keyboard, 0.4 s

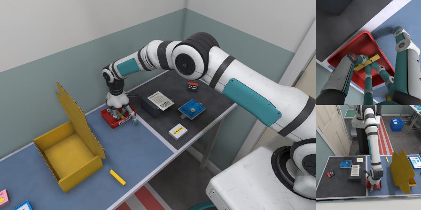R -160 760 678, 0 100 0, -75 0 -66, 15, tips 0 -16 147, 90 -29 145, 9 13 146, -9 12 146, -89 -29 144. Base. Camera 1582, 2 71 70, 100 -3 0

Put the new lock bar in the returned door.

> r1 z12 thumb 0 -3 -1 index 15 -5 -10 middle 2 3 0 ring -2 3 0 little -19 -6 -12
